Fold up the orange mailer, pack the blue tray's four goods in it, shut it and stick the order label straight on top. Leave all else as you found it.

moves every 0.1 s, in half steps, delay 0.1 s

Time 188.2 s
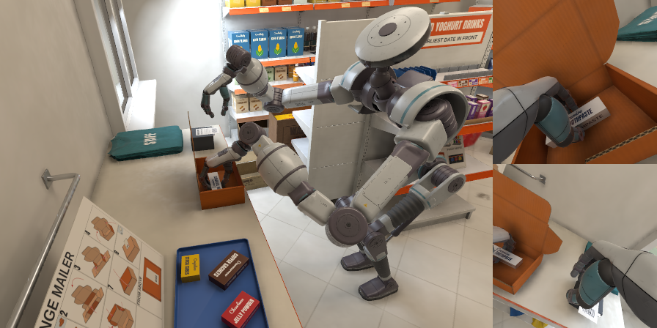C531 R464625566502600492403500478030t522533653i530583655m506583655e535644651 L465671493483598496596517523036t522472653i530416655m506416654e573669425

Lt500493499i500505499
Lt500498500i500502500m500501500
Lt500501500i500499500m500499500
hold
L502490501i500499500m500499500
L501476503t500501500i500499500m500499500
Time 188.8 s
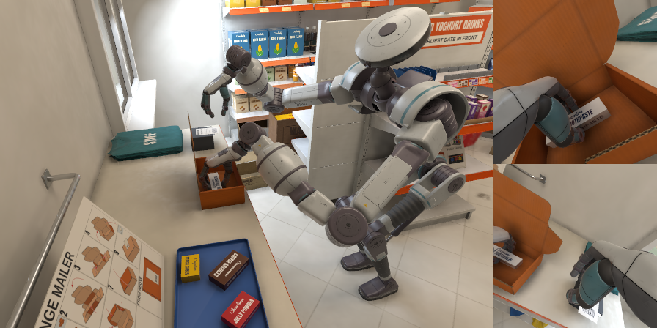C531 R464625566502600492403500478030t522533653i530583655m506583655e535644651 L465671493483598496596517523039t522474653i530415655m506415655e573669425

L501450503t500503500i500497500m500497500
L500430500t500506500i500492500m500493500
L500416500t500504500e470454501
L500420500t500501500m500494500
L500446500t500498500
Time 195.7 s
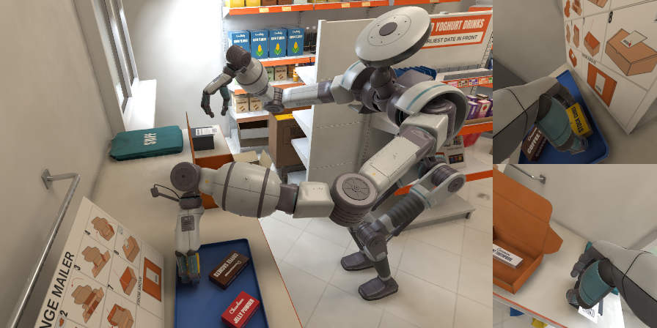C531 R464625566502600492403500478030t522533653i530583655m506583655e535644652 L456673395499600500486500599069t522490653i530400655m505400654e566630410

L503444504498504499500
L518434518498516499500
L538444535501534498500
L558462553501552498500e574500426
L574468567500566500500e590500416
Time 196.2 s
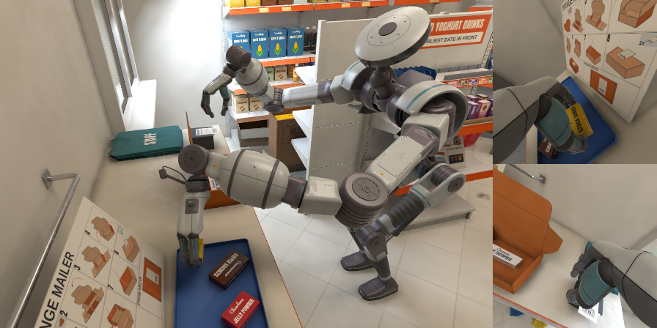C531 R464625566502600492403500478030t522533653i530583655m506583655e535644652 L460660400500600500502500600069t521490654i530400655m505400654e570627405

L582472576501572498500e595502421
L583470579503572499500e591500432
L581472578504572497500e587496441
L580474577504574497500e584492446
L580474577503574499500e580492453
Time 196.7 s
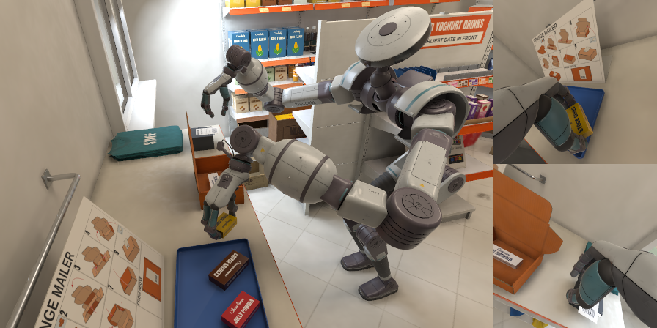C531 R464625566502600491403500478030t522533653i530583655m506583655e535644652 L480653419500600499560501580069t521490654i530400654m505400654e592627386

L575474577503574499500e575492460
L550480577504574497500e548496477
L518490579504574497500e521498490
L490498580503572499500e500500500
L481502580503572499500
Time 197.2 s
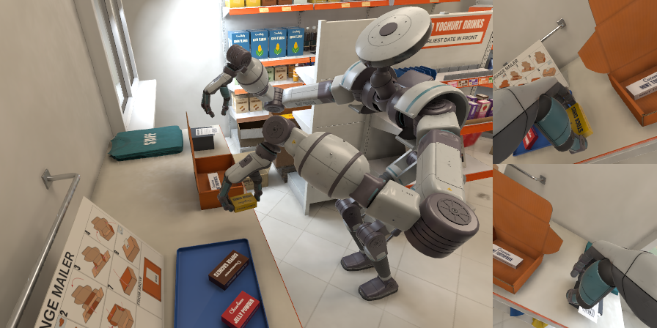C531 R465625566502600492403500478030t522533653i530583655m506583655e535644651 L493648439500600499596500527069t521490654i530400654m505400654e607625378

L479500581503574499500
L481500580503574499500t502490500
L480500582503574499500
L479500581503572499500
L479500581503572499500e444508534
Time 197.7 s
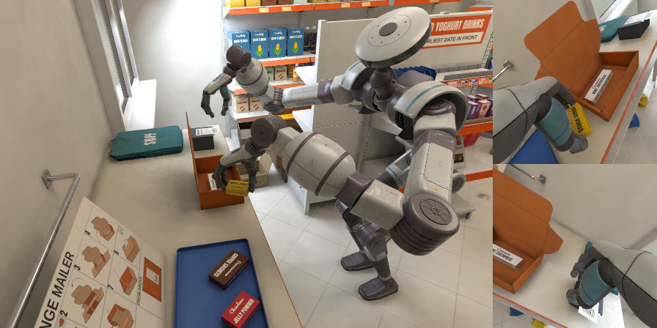C531 R464625566502600492403500478030t522533653i530583655m506583655e535644651 L488649459501600499593499464069t522490654i530400654m505401654e600627382

L479500581503574499500e439508540
L479500581502574501500e433510547
L480500582502572501500
L481500580503572499500
L481500580501568498500
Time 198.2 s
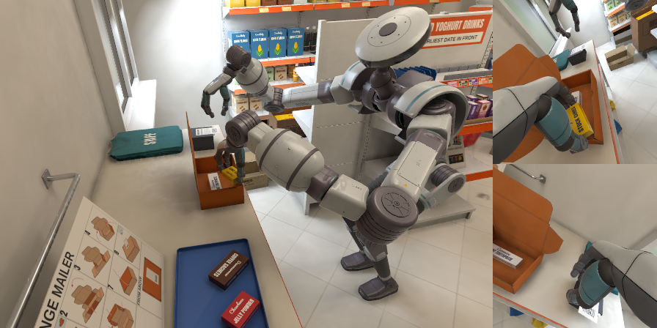C531 R464625566502600492403500478030t522533653i530583655m506583655e535644651 L483649480500600499553500415069t522490654i530400654m505401654e583630393

L479506579500552500500
L481510580500530500500e442502560
L482514579500512500500t500490500e455500549
L483514572e465502543
L490510546500500500500e479504528
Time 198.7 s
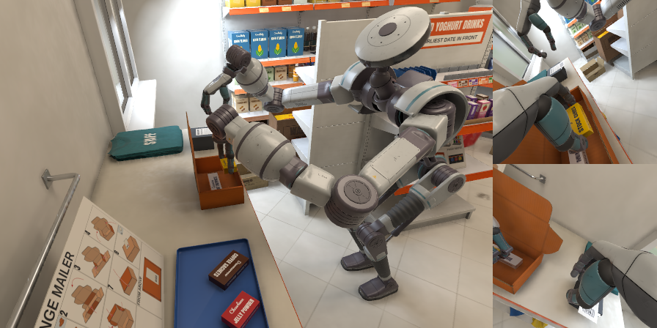C531 R464625566502600492403500478030t522533653i530583655m506583655e535644651 L478651500500600500523500403069t522490654i530400654m505401654e566631410

hold
L500500500
hold
hold
hold
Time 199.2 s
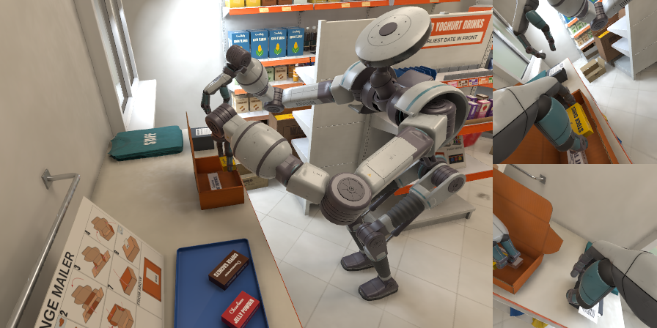C531 R464625566502600492403500478030t522533653i530583655m506583655e535644651 L477652504501600500523500403069t522490654i530400654m505401654e564632413

L494520499500506500500
L488540496500510500500
L488558496500510500500
L495560497
L500562500
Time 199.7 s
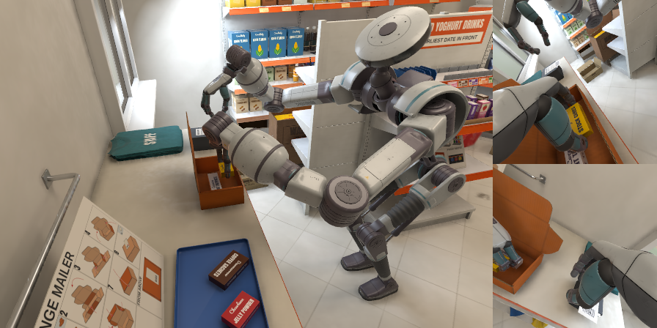C531 R464625566502600492403500478030t522533653i530583655m506583655e535644652 L476661504500600500517500402069t522490654i530400654m505401654e563635415

L500556500e508522497
L500544500
L500528500
L502514501t499490499m501503499
hold
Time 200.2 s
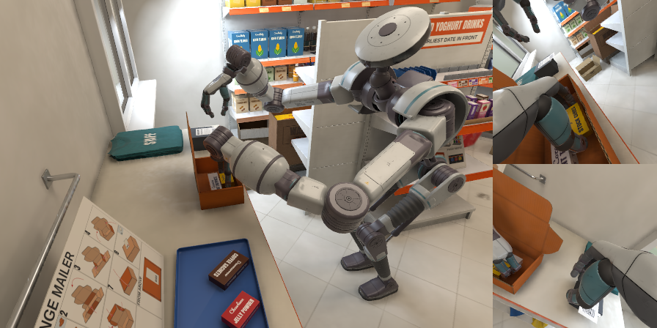C531 R464625566502600492403500478030t522533653i530583655m506583655e535644651 L475672504500600500517500402069t522490654i530400654m505401654e565641415

hold
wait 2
Lt500495500i500503500m500502500
L500498500t501500500i500500501m500501500
Lt500501500i500499500m500499500
L500500500
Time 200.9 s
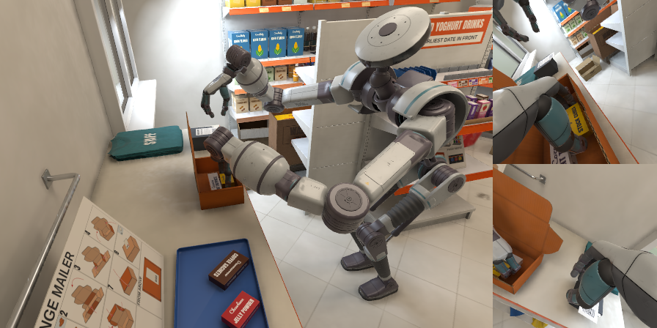C531 R464625566502600492403500478030t522533653i530583655m506583655e535644651 L476672504500600500517500402071t521492653i530399655m506400654e565641415

Lt499500500i500499499m500499500
L500498500t500501500i500499500m500498500
L500482500500498500500t500504500i500495500m500494500
L498462499t500507500i500491500m500491500
L499440497t500504500
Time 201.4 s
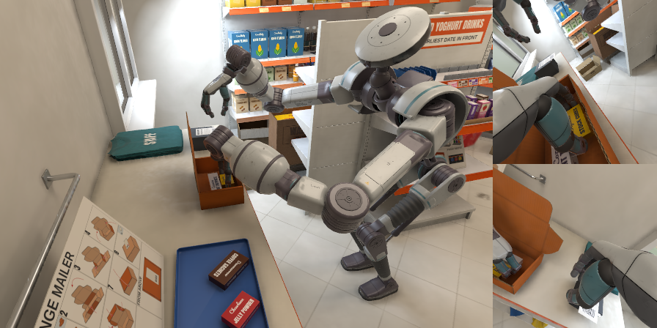C531 R464625566502600492403500478030t522533653i530583655m506583655e535644651 L476670504500600500518500402079t521495653i530395655m506395654e565641415

L500426500t501500500
L500418500t500497500e487454500
L500424500
L500450500
Lt500499500
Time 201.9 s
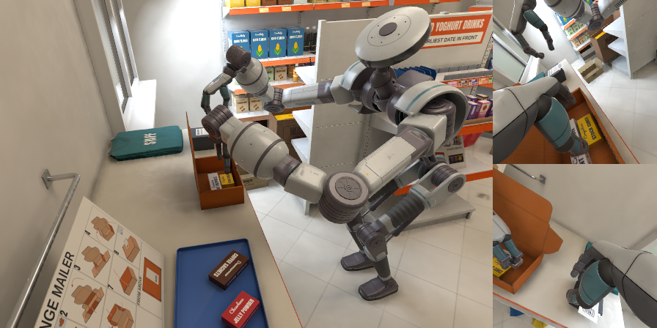C531 R464625566502600492403500478030t522533653i530583655m506583655e535644651 L476651503500600500518500402085t521495653i530389654m506390654e563632415

hold
hold
hold
hold
L509496455498492499500m500499500
L519492411498486499500
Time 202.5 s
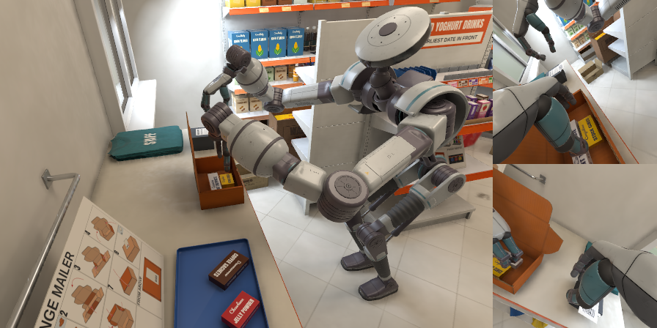C531 R464625566502600492403500478030t522533653i530583655m506583655e535644651 L476651504500600500518500402085t521495653i530389654m506390654e562631415

L524490382498482499500e562494426
L526490383499482497500e564492432
L524490387499482497500e564490436
L523490390498482499500e564492441
L524492388498482499500e565492443
